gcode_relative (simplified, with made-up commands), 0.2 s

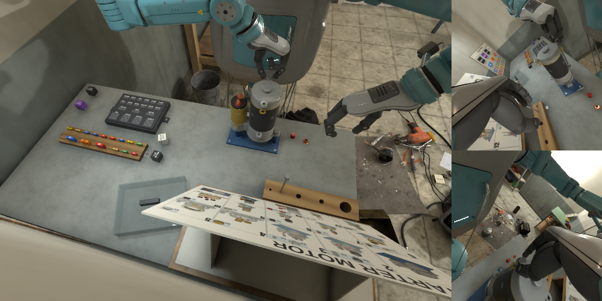R 340 57 253, -1 2 -100, -22 97 2, 9, tips 15 30 124, 15 64 126, 7 44 68. L 495 249 262, 0 0 -100, -24 97 0, 36, tips 15 -21 124, 24 -72 125, 6 -72 125. Base. Camera 847 83 668, -49 -16 -85, -26 97 -4

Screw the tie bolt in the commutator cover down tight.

T1 G91 G1 X-0.1 Y0.1 Z0.6 A0.0 B0.1 C16.9 S6.8
T1 M100 (thumb) 0.0 1.1 0.0
T1 M100 (index) 0.3 -1.6 0.0
T1 M100 (middle) -1.0 -1.1 6.8
T2 G91 G1 X0.0 Y0.0 Z0.0 A0.0 B0.0 C0.0 S36.4
